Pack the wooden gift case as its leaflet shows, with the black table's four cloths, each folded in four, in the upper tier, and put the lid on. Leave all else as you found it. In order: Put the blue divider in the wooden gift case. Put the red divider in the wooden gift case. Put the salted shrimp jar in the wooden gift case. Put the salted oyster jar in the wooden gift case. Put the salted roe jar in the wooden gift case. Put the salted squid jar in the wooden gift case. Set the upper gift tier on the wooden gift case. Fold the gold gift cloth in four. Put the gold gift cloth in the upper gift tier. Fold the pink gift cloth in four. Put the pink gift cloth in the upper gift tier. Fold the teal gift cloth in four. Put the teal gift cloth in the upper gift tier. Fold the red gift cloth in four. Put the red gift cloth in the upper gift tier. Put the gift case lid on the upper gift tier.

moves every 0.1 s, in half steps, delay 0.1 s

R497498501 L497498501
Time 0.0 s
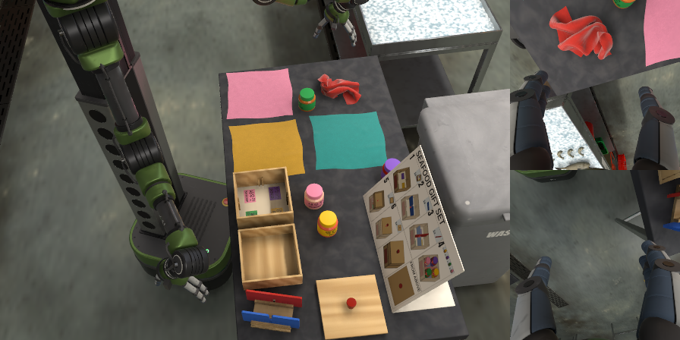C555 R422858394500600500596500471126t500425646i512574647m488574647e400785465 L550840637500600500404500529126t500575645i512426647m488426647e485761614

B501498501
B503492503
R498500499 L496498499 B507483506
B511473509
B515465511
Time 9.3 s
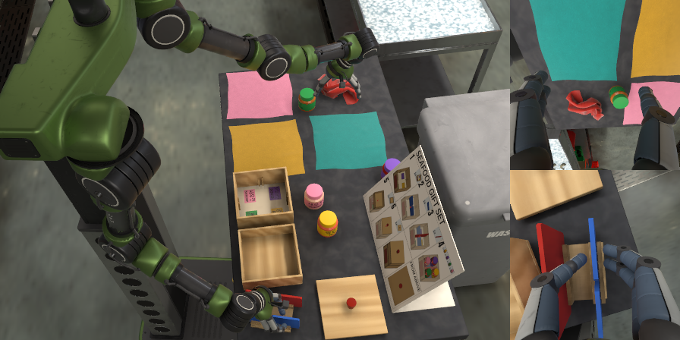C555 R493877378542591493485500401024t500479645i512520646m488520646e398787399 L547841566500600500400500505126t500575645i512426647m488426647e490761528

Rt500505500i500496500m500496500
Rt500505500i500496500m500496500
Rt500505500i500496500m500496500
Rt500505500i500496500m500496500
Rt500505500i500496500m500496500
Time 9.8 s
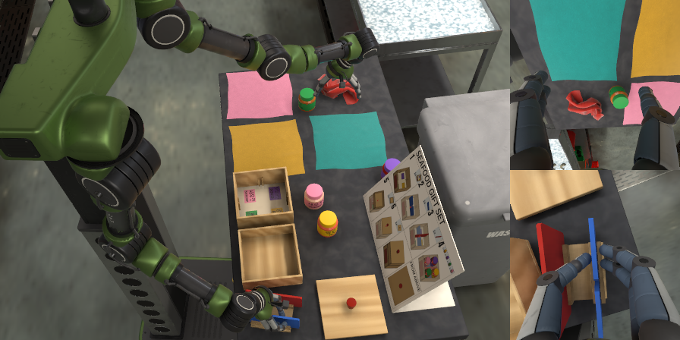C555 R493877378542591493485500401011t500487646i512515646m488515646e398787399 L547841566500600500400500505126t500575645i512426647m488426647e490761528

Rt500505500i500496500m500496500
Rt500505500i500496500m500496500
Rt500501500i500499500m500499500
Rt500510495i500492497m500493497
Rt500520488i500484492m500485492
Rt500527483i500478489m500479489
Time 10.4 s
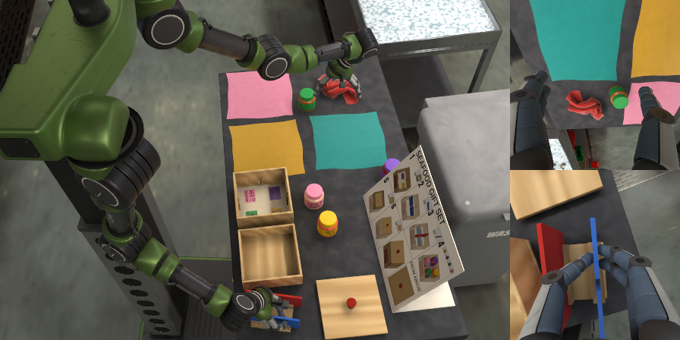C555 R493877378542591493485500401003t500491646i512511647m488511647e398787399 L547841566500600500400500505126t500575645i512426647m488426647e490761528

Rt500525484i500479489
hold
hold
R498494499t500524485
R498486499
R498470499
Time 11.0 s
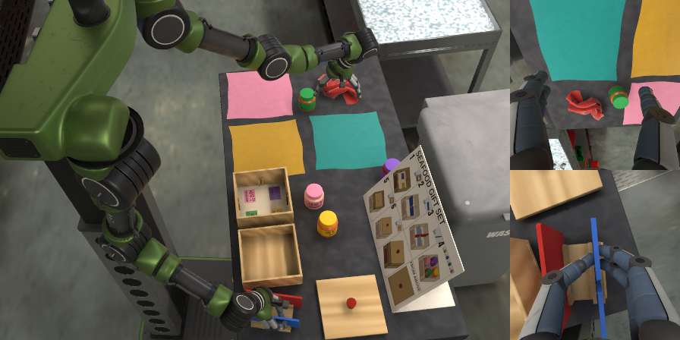C555 R493877378542591493485500401000t500494644i512510646m488510646e398787399 L547841566500600500400500505126t500575645i512426647m488426647e490761528

R499454497
R497436497
R496428499
R496444499
hold
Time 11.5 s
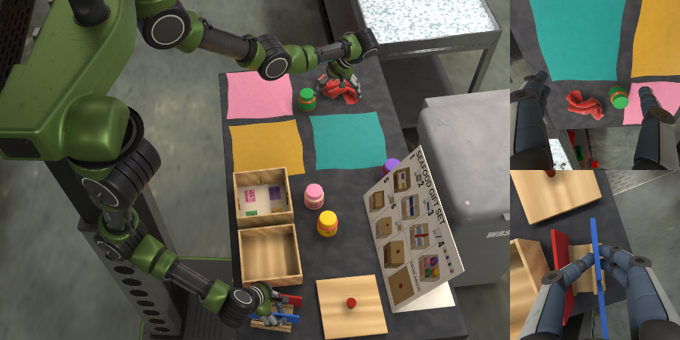C555 R493868378542591493485500401000t500494644i512510646m488510646e395786401 L547841566500600500400500505126t500575645i512426647m488426647e490761528

hold
hold
hold
R510492497
R520484497
R542470496
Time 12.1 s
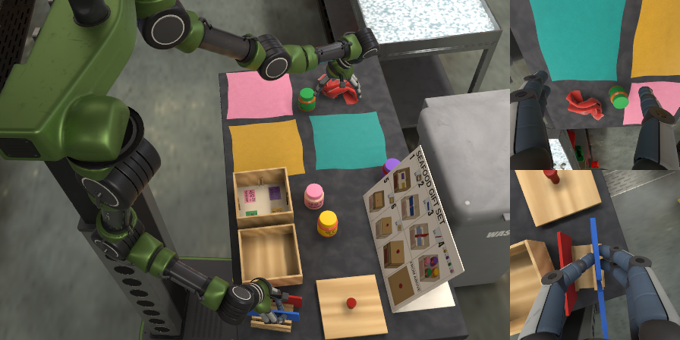C555 R494863378542591493485500401000t500494644i512510646m488510646e394786401 L547841566500600500400500505126t500575645i512426647m488426647e490761528

R558460500500496500500
R567454514502490501500
R562454534502482501500
R546462555502474501500
R526470574501468498500
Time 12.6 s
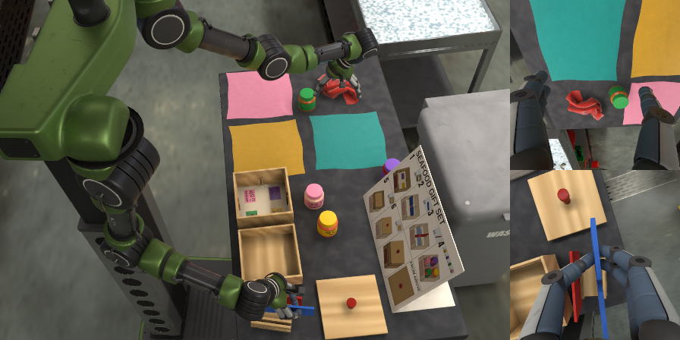C555 R505855380542591496489500401000t500494644i512510646m488510646e401788395 L547841566500600500400500505126t500575645i512426647m488426647e490761528

R506480583501464498500
R489486588501462498500
R481492587502460501500
R476494587502460501500t500523486i500478489m500479489
R477494585502460501500
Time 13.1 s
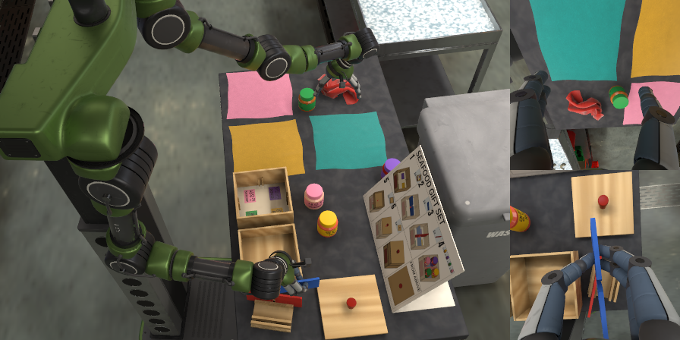C555 R508851396542591505512500401000t500494644i512510646m488510646e402789390 L547841566500600500400500505126t500575645i512426647m488426647e490761528

R477494585502460501500
R479494586503460499500
R479494586503460499500
R477494585500460500500
R477494585500460500500
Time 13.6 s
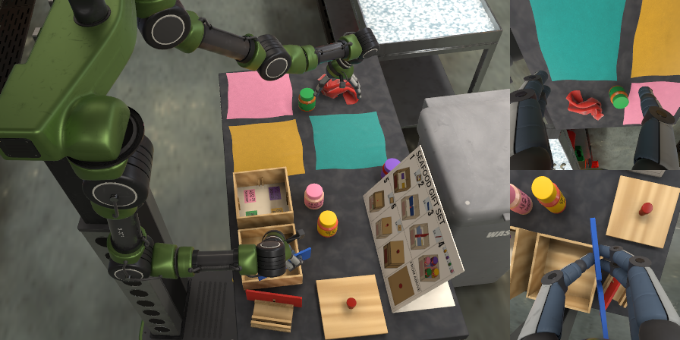C555 R504850415539591517540500408000t500493644i512510646m488510646e404790386 L547841566500600500400500505126t500575645i512426647m488426647e490761528

R475494585500460500500
R475496585502460501500
R474496582502460501500
R470498581502460501500
R471498579502460501500
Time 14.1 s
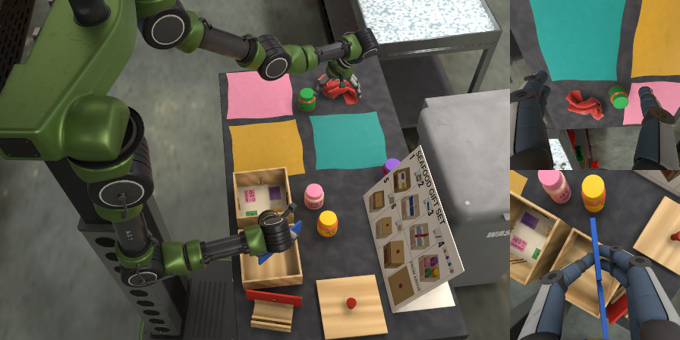C555 R499849436531591528567500426000t500493644i512510646m488510646e411790384 L547841566500600500400500505126t500575645i512426647m488426647e490761528

R467500577502460501500
R470500576502460501500
R467500577502460501500
R469500578500460500500
R467500577500460500500
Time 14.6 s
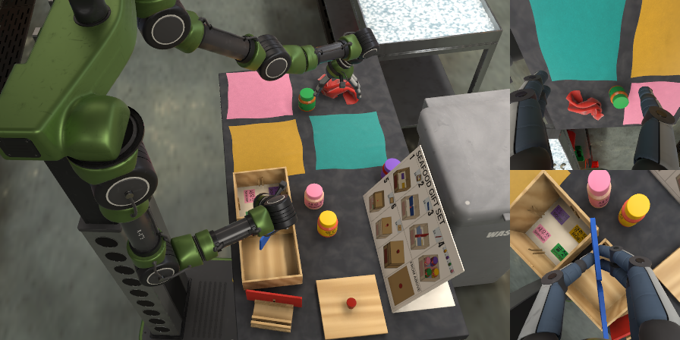C555 R494849451523591536584500446000t500493644i512510646m488510646e419791386 L547841566500600500400500505126t500575645i512426647m488426647e490761528

R468500576500460500500
R468498576502460501500
R469498578502460501500
R469498578502460501500
R470500576500460500500
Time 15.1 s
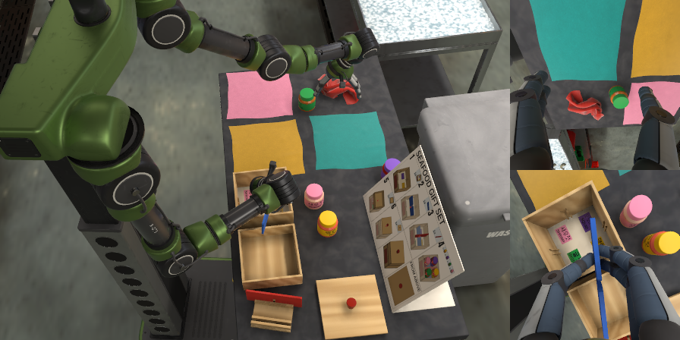C555 R487850470510591541597500476000t500493644i512510646m488510646e429791392 L547841566500600500400500505126t500575645i512426647m488426647e490761528

R469502572500462500500
R472504564500468500500
R476508555502474501500
R480510544502480501500
R482512532500484500500
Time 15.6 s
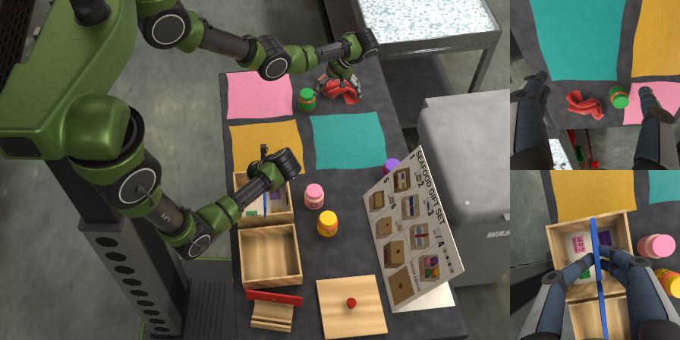C555 R482851486499591542600500502000t500493644i512510646m488510646e438789402 L547841566500600500400500505126t500575645i512426647m488426647e490762528

R485508522500488500500t500522487i500478488m500478489
R491506514
R495502507
hold
hold
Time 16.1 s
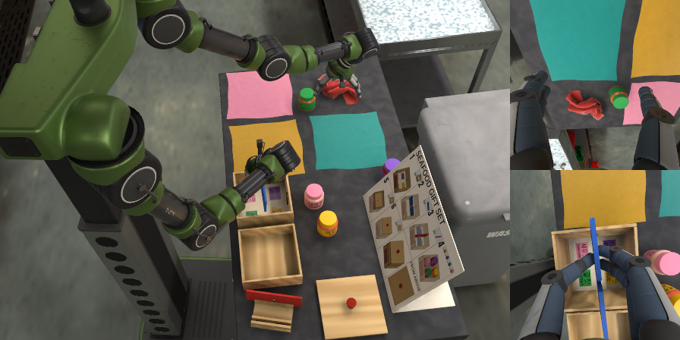C555 R479853491496591542599500510000t500493644i512510646m488510646e441787407 L547841566500600500400500505126t500575645i512426647m488426647e489762528

hold
R496500499501500498500
R496500499500500496500
R494502498500502494500
R492504497501502492500
R492508497502504490500
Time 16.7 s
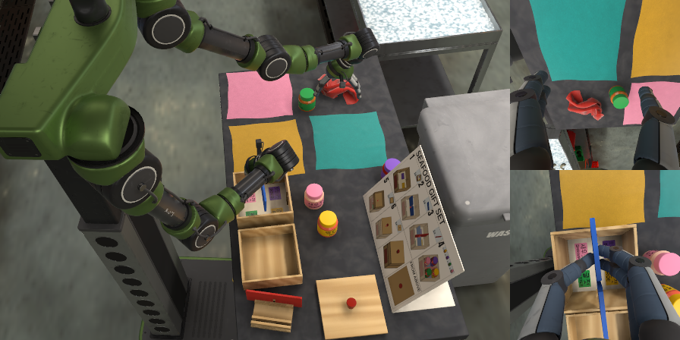C555 R479853492498591542600498510000t500493644i512510646m488510646e440787407 L547841566500600500400500505126t500575645i512426647m488426647e489762528

R492512499502504490500
R494516500
R496520499500502496500
R497522497
R499524497
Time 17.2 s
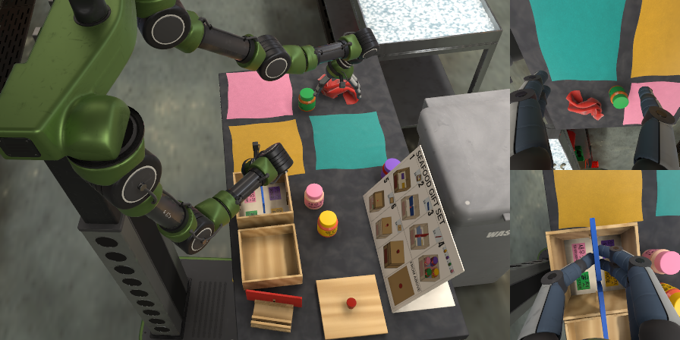C555 R478856492504590543599493507000t500493644i512510646m488510646e438788405 L547841566500600500400500505126t500575645i512426647m488426647e490762528

R496526499
R497526501
R497522501
R497524503t500524485i500480491m500480490
hold
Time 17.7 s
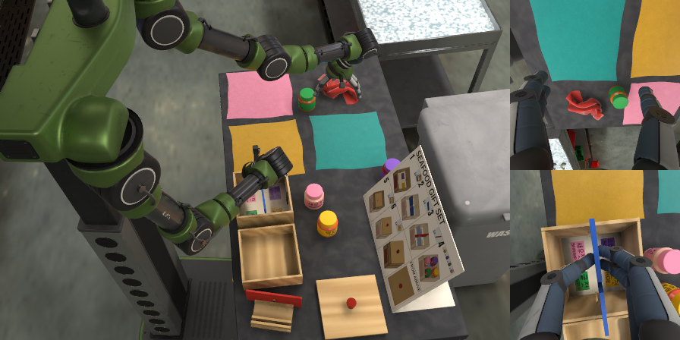C555 R478859491504590543599492507000t500494643i512510645m488510646e438788405 L547840565500600500400500505126t500575645i512426647m488426647e490761528

hold
hold
hold
hold
R492512504t500520490
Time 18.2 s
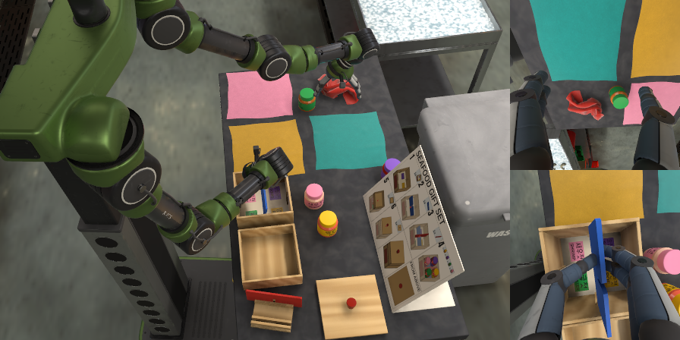C555 R479860491505590543599492507000t500497641i512513646m488512646e438788405 L547841566500600500400500505126t500575645i512426647m488426647e490761528

R492506504
R495498502
R496490500500498500500
R497482501
R498476499
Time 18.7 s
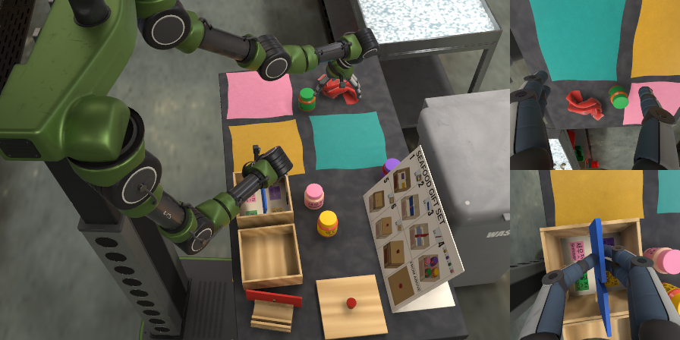C555 R479859491505590543599492507000t500497642i512514647m488513647e438788405 L547841566500600500400500505126t500575645i512426647m488426647e490762528

R499476497t500520488m500476489
R498482495
hold
R499494497
R499498497
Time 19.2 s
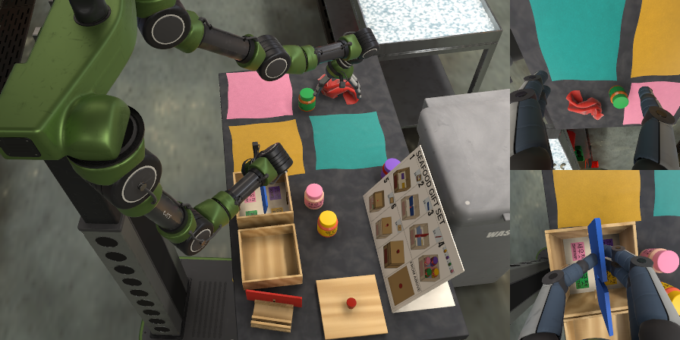C555 R479855491504590543599492508000t500497642i512513647m488513647e437788404 L547841566500600500400500505126t500575645i512426647m488426647e489762528

hold
hold
R496500499501502498500
R496500499499502497500
R496500499498502495500
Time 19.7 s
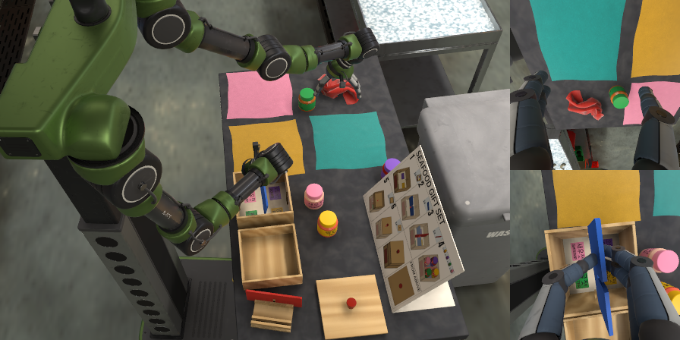C555 R479855491505590543599491507000t500497642i512513647m488513647e437788404 L547841566500600500400500505126t500575645i512426647m488426647e490762528

R496500499496502492500
R496502500495502490500
R494504500493504489500
R494504500493504489500
R492504499493504489500
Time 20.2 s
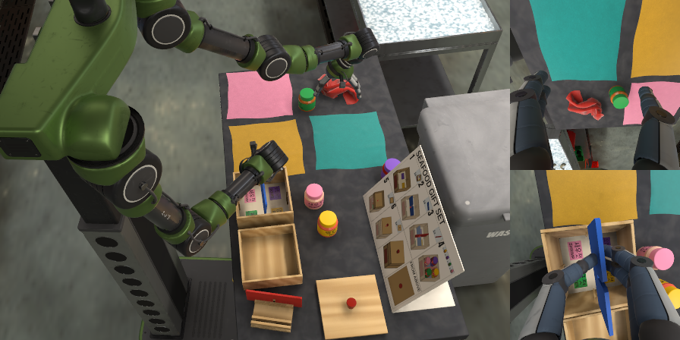C555 R478856491510591540599486506000t500497642i512513647m488513647e436789404 L547841566500600500400500505126t500575645i512426647m488426647e490762528

R494502500493502489500
R494502498493502491500
R496502499495502492500
hold
R496500499
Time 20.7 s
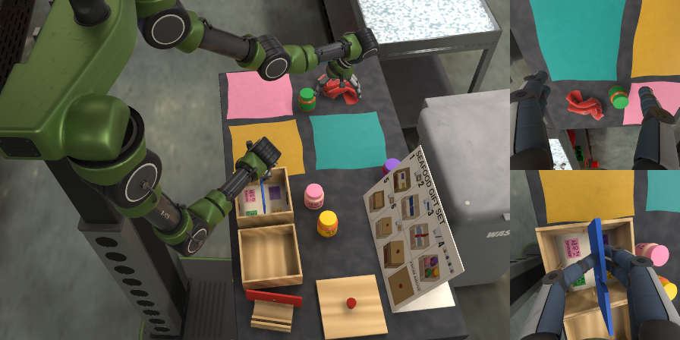C555 R478857491518592534598479505000t500497642i512513647m488513647e434789404 L547841566500600500400500505126t500575645i512426647m488426647e490762528

hold
hold
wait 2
R498500499498500499500
R498502499
R497504501496500499500
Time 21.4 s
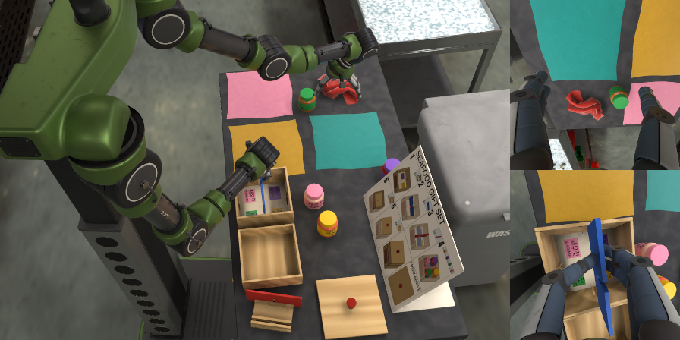C555 R478857491519592534598479505000t500497642i512513647m488513647e434789404 L547841566500600500400500505126t500575645i512426647m488426647e490762528

R497504501496500499500
R497506501494500498500
R496506499
R496508499496500499500
R498508499
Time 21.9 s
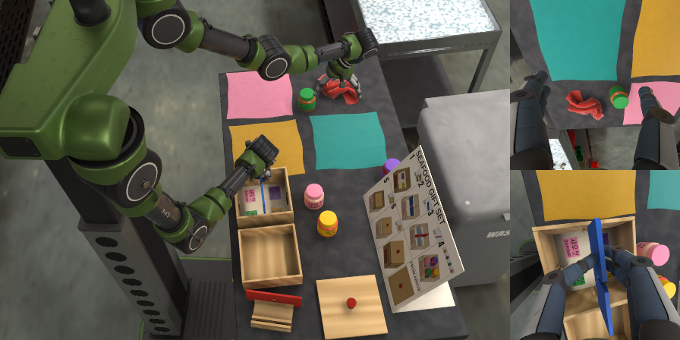C555 R477858492519593531597478505000t500497642i512513647m488513647e435789405 L547841566500600500400500505126t500575645i512426647m488426647e490762528

R498510499498500499500
R498512499
R496512499
R498508499
R498506499
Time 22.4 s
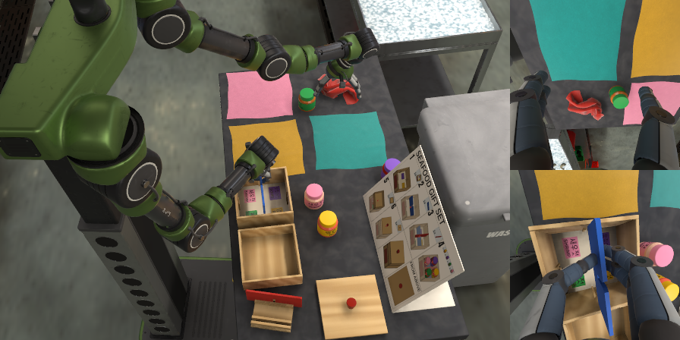C555 R477861492520593530597478506000t500497642i512513647m488513647e435788406 L547841566500600500400500505126t500575645i512426647m488426647e490762528

hold
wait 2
R497500497
R497502497
R497506497
R499508497
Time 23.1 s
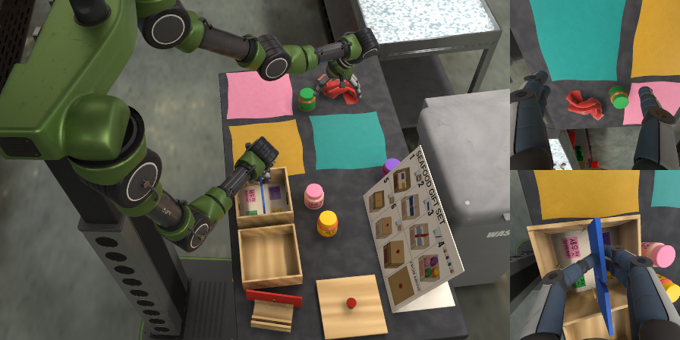C555 R477862492520593530597478506000t500497642i512513647m488513647e435788406 L547841566500600500400500505126t500575645i512426647m488426647e490762528

R498510499
R498512499
R499514497
R499514497
R499514497
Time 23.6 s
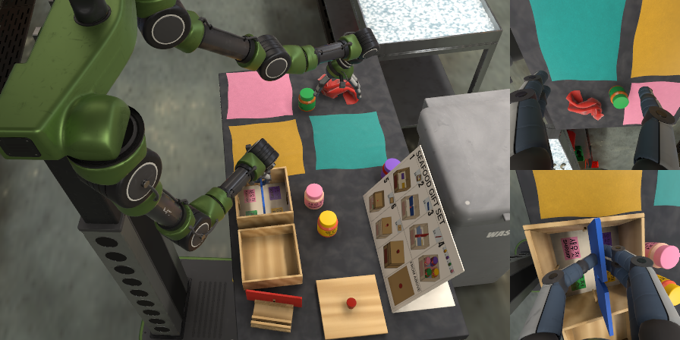C555 R477865492520593530597478506000t500497642i512513647m488513647e436788407 L547841566500600500400500505126t500575645i512426647m488426647e490762528

R497514497
R497516497
R498516499
R498516499
R498514499
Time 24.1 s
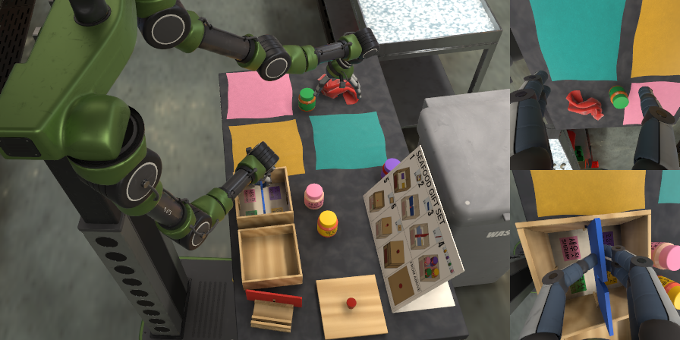C555 R477868492520593530597478506000t500497642i512513647m488513647e436788408 L547841566500600500400500505126t500575645i512426647m488426647e490762528

R499510497
R499508497
hold
hold
hold
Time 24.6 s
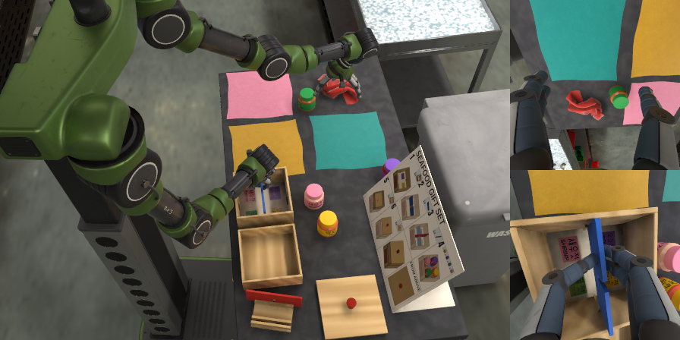C555 R477871492520593530597478506000t500497642i512513647m488513647e437788408 L547841566500600500400500505126t500575645i512426647m488426647e490762528

R496502499
R496506499
R496514499
R499520497
R499526497
R499526497
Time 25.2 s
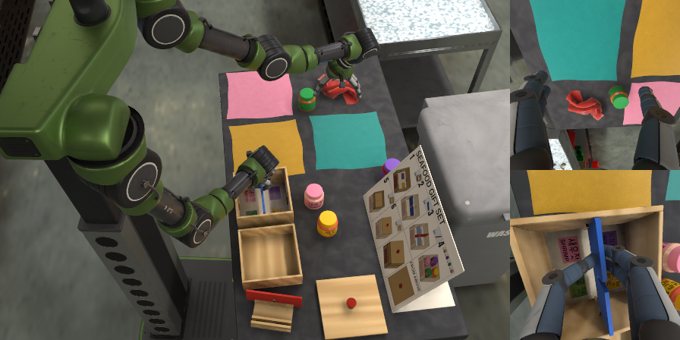C555 R477873492520593530597478506000t500497642i512513647m488513647e437787409 L547841566500600500400500505126t500575645i512426647m488426647e490762528

R497524497
R498518499
R498514499t500521487m500476488
R498508499
R497506497
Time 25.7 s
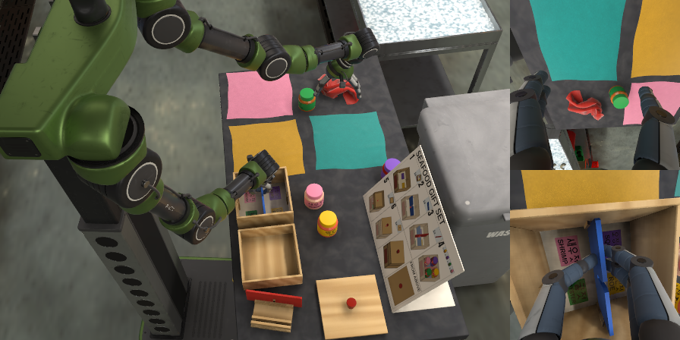C555 R477878492520593530597478506000t500497642i512513647m488513647e438787411 L547841566500600500400500505126t500575645i512426647m488426647e490762528

R497506497
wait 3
R497504497t500511494i500488495m500487495
Rt500500501i500499500m500499500
R499502497t500498500i500501500m500501500
R499500497t500497500i500502500m500502500
R498498499t500497499i500503499m500503499
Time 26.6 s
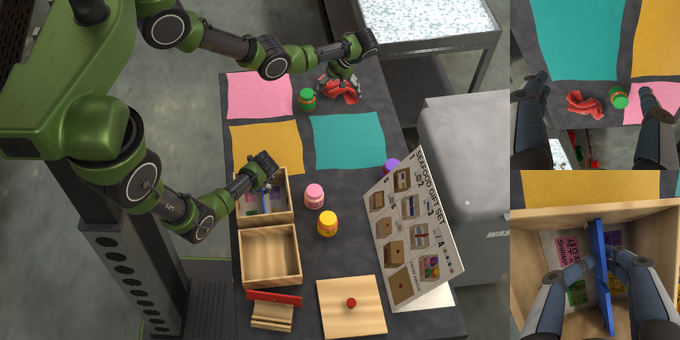C555 R477878492520593530597477506002t500496642i512515648m488515648e439787411 L547841566500600500400500505126t500575645i512426647m488426647e490761528

R498496499t500489501i500507499m500507499
Rt500485503i500505500m500505500
R499496497t500488503i500502500m500503500
hold
hold
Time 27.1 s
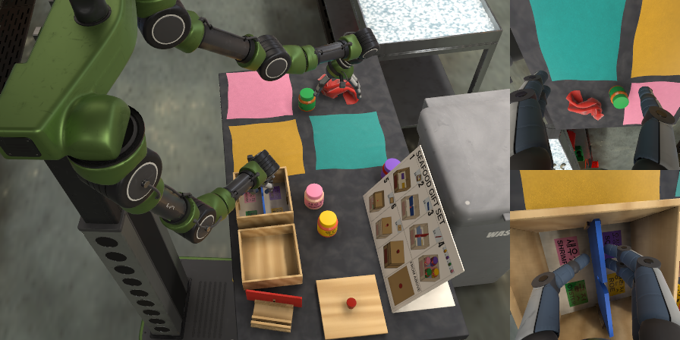C555 R477878492520593530597478506020t500484644i512521647m488520647e439787411 L547841566500600500400500505126t500575645i512426647m488426647e490762528

Rt500499501
hold
R496492499
R494486498
R492472497
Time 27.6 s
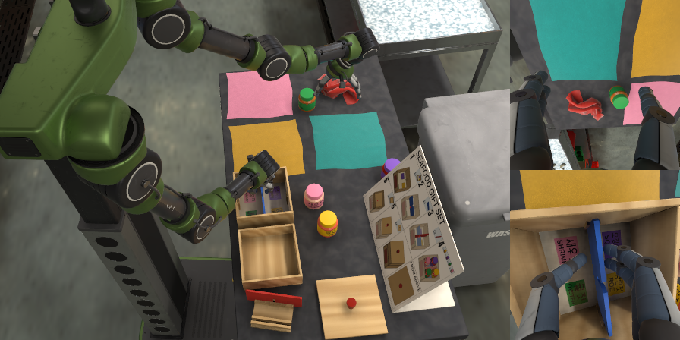C555 R478878492520593530597478506024t500479646i512520647m488520647e439787411 L547841566500600500400500505126t500575645i512426647m488426647e490762528

R493462495
R493448491500504500500
R496442482499508502500
R503436469500514504500
R511438453500522506500
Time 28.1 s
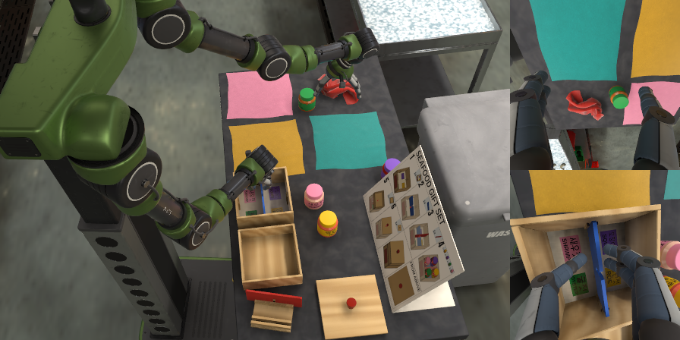C555 R476871491520593530597478505024t500479646i512520647m488520647e436788407 L547841566500600500400500505126t500575645i512426647m488426647e490762528

R520448441499530508500
R523462432497534508500
R526478429497536508500
R527488427496538505500
R528494425496538505500
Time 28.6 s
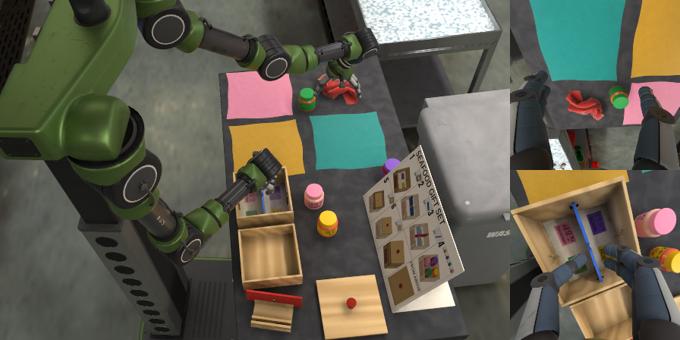C555 R480860481520595525598483486024t500479646i512520647m488520647e431790397 L547841566500600500400500505126t500575645i512426647m488426647e490761528

R528496425496538505500
R528498425498538506500
R529498428498538506500
R528498425498538506500
R530496426496538505500
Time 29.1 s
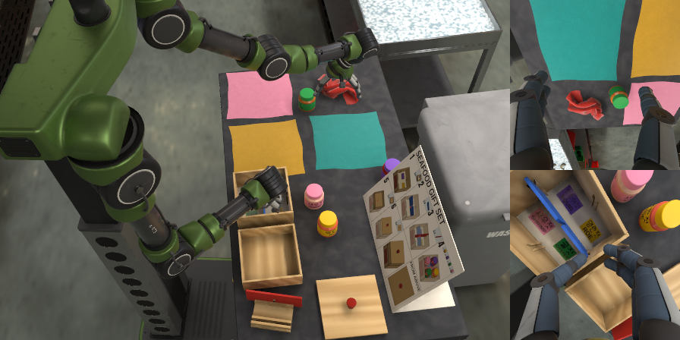C555 R486859463522596517590487458024t500479646i512520647m488520647e425791390 L547841566500600500400500505126t500575645i512426647m488426647e490761528

R528496425498538506500
R529496428498538506500
R528498425498538506500
R528496425498538506500
R526496424500538506500
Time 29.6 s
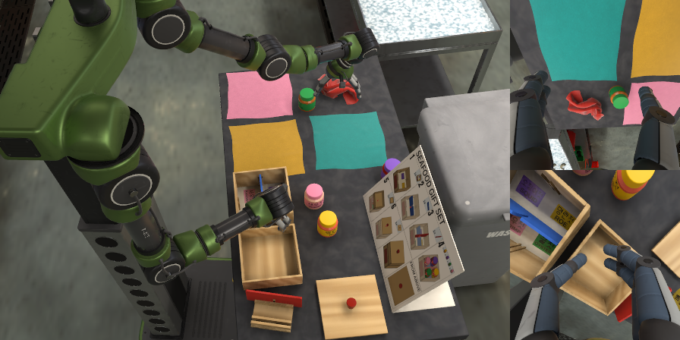C555 R492858449521597510577490436024t500479646i512520647m488520647e420791386 L547841566500600500400500505126t500575645i512426647m488426647e490761528

R523498425500538506500
R519500426500538506500
R514504428500538504500
R505506427500540504500
R503508429500540504500
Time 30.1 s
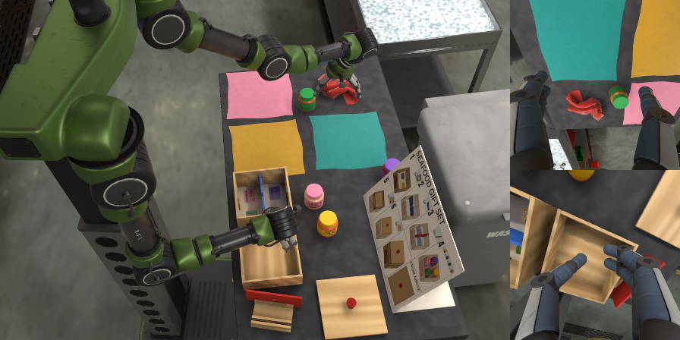C555 R497858431517598504554494416024t500479646i512520647m488520647e416791385 L547841566500600500400500505126t500575645i512426647m488426647e490761528

R501508428500540506500
R499508427500538506500
R501508428500538504500
R499510427500538504500
R501510428500538504500
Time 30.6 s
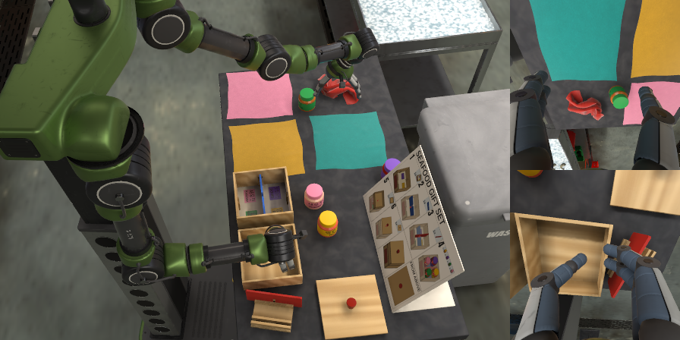C555 R497860418514599501530497405024t500479646i512520647m488520647e410790385 L547841566500600500400500505126t500575645i512426647m488426647e490761528

R499508427502538505500
R500510430502538505500
R499512434503536503500
R499520444501532503500
R499530457501526503500
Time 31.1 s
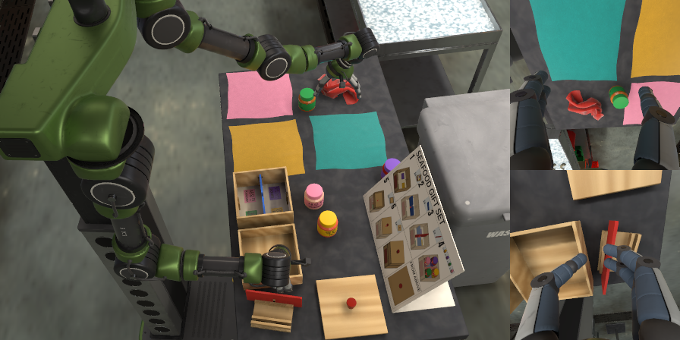C555 R497862403510599500503500400024t500479646i512520647m488520647e407790388 L547841566500600500400500505126t500575645i512426647m488426647e490761528

R500540472499518502500
R500548483500510500500
R499550491498506499500
R498548493500506500500
R500538496
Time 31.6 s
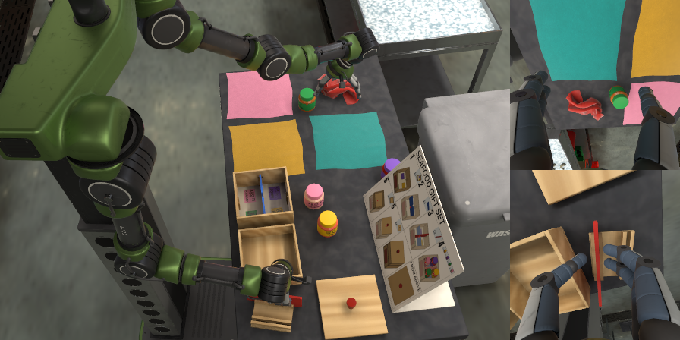C555 R498871395508600499487500401024t500479646i512520647m488520647e408790389 L547841566500600500400500505126t500575645i512426647m488426647e490761528

R499526497
R499514497
hold
hold
hold
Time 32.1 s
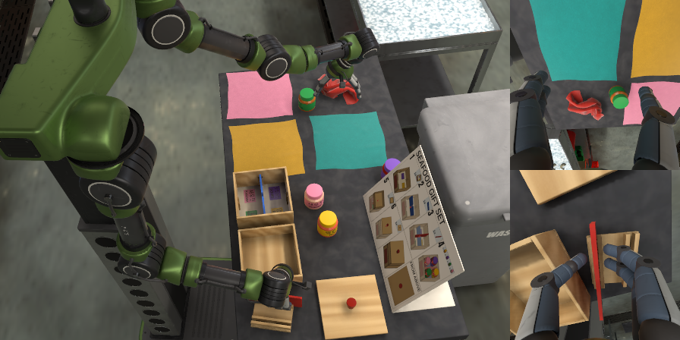C555 R498877395508600499485500401024t500479646i512520647m488520647e410790389 L547841566500600500400500505126t500575645i512426647m488426647e490761528

Rt500505500i500495500m500495500
Ri500494500m500494500
Rt500506500i500494500m500494500
Rt500506500i500494500m500494500
Rt500506500i500494500m500494500
Rt500506500i500494500m500494500
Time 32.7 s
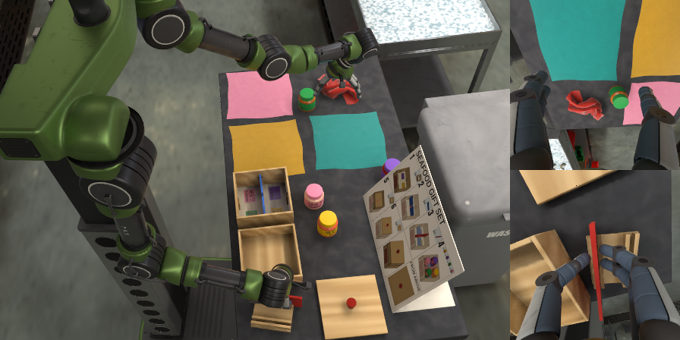C555 R498877395508600499485500401011t500486646i512514647m488514647e410790389 L547841566500600500400500505126t500575645i512426647m488426647e490761528

Rt500506500i500494500m500494500
Rt500501499i500498499m500498499
Rt500511495i500491496m500491496
Rt500521488i500484492m500484492
Rt500527483i500478489m500478489
